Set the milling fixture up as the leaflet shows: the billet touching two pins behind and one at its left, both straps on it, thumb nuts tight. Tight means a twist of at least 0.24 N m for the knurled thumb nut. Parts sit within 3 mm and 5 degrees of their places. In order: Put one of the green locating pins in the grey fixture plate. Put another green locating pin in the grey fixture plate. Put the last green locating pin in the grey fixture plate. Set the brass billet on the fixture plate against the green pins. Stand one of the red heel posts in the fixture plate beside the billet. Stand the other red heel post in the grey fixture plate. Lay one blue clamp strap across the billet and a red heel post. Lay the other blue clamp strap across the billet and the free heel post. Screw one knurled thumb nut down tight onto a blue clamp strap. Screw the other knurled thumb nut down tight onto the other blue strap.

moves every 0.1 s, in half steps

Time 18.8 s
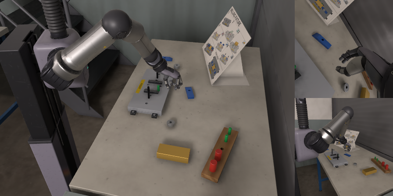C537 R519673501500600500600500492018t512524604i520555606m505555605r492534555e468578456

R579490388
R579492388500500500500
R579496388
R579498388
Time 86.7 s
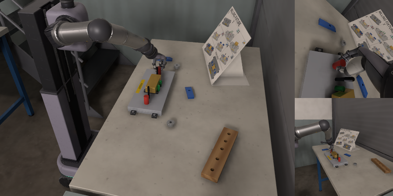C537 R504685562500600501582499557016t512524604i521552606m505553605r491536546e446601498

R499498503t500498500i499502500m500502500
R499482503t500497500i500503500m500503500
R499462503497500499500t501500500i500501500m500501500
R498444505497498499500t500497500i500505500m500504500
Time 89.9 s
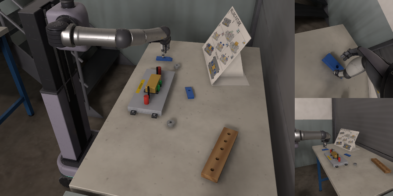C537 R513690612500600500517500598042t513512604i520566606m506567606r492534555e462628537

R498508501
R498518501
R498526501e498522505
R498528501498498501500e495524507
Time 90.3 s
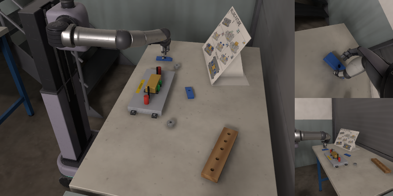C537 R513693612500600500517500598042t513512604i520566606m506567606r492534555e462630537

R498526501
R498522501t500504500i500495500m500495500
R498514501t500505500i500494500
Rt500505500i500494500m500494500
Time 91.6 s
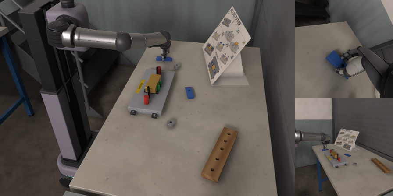C537 R513697612500600500516500599024t513519604i520557605m505557605r492534553e462633539

R499458498r500500498
R497426490501508497500i499487496r500500498
R494402480499516498500
R491398466500528500500t502523493r500500498e497414438
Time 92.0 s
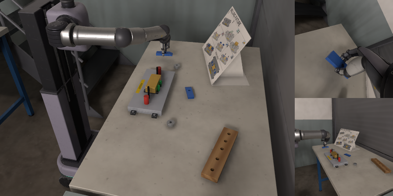C537 R513685610501600500523500597024t513519604i521556605m506557605r492534550e462625534

R487406455500538500500e490408435
R485422447500544500500e480408433
R486434444500546500500r500501498
R486448444501546502500
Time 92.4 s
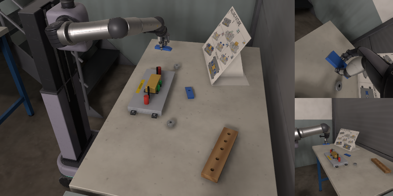C537 R511672601501600500546500589024t512519604i521556605m506557605r492535548e460610523

R487456446501546502500
R487462446500546500500
R487466446500548500500t503523493r500501499
R487472446500548500500e462422493
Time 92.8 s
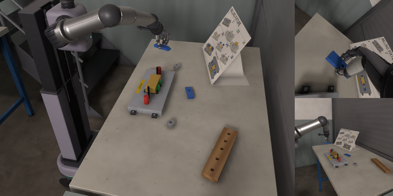C537 R510666591501600500569500573024t512519604i521556605m506557605r492536547e454595519

R487476446500548500500
R487480446500546500500
R487482446500546500500
R487486446500546500500
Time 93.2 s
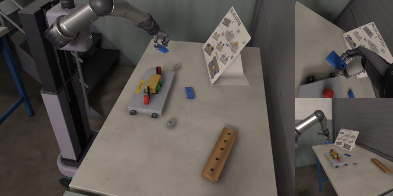C537 R508663582501600500586499551024t512519604i521556605m506557605r492536547e448583519

R487488446500546500500
R487492446500548500500e476470497
R489494445500548500500e478478493
R489496445500548500500
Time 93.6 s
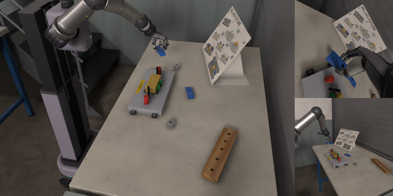C537 R506663572501600500597499525024t512519604i521556605m506557605r492536547e443577519

R487500446498546501500
R487502446498546501500
R487506446500546500500
R487510446500546500500
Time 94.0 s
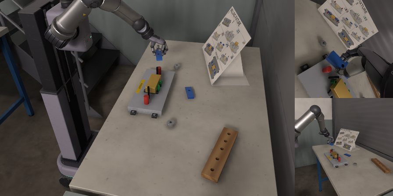C537 R504663562500600500600500498024t512519604i521556605m506557605r492536547e440574518

R488514448500546500500
R489522454498540501500
R492528464498532501500t504523492
R493532479
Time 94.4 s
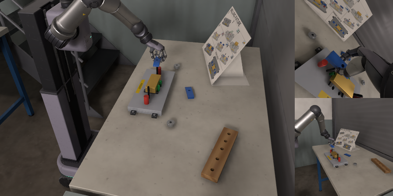C537 R503668554500600500597500476024t513519604i521556605m506557605r492536547e441574518

R495528491500508500500
R497518499
R498508501
hold
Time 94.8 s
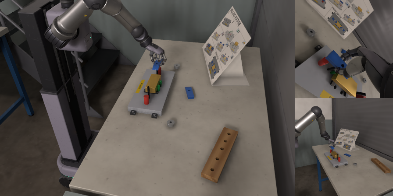C537 R503671554500600500597500474024t514519604i521556605m506556605r492536547e442576518

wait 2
R498498501
R496502502
R496506502
R496508502
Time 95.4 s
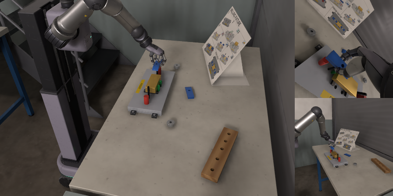C537 R502672554500600500597500474024t514519604i521556605m506556605r492536547e443577518

R498510501
R498510501
R498512501e509512495
R499512503
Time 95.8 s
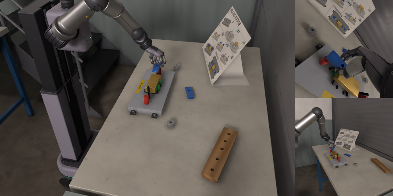C537 R502675554500600500597500474024t514519604i521556605m506556605r492536547e444578519

R499512503
R499510503
R498512501
R498512501
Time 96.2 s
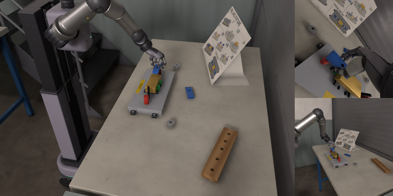C537 R502677554500600500597500474024t514519604i521556605m506556605r492536547e445580518

R498512501
R498510501
R499510503
Rt502523493m499490497
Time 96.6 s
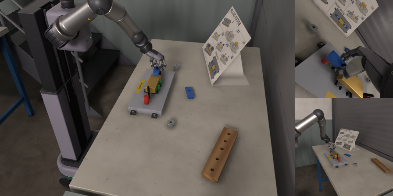C537 R502680554500600500597500474024t514519604i521556605m506556605r492536547e447581518

hold
R498498501
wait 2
R498500501t501514497i499492498m500494498
Rt500502500i500499500m500499500
Rt500499500i500501500m500501500
R498496501t500498500i500503500m500503500
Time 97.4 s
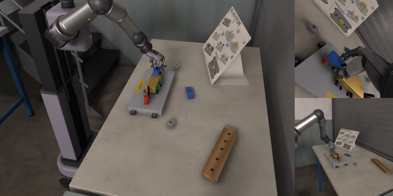C537 R502680554500600500597500474028t514517604i521558606m506558606r492536547e447582519

R498480501t500497500i500504500m500504500
R498460501t500495500i500507500m500507500r500499501
R500440500t500494500i499508500m500508500r500499504
R505430497t499496500
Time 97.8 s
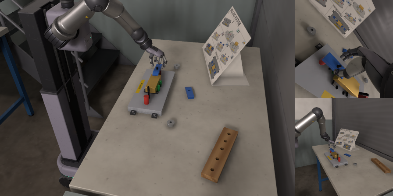C537 R502673553500600500597500474040t513512604i521565606m506565606r492535549e444578518

R524436485500494500500t499499500m500502500r500499505
R547446468500488500500r500499505
R574464447500482500500
R593480432500478500500i500499500r500500503e508534455
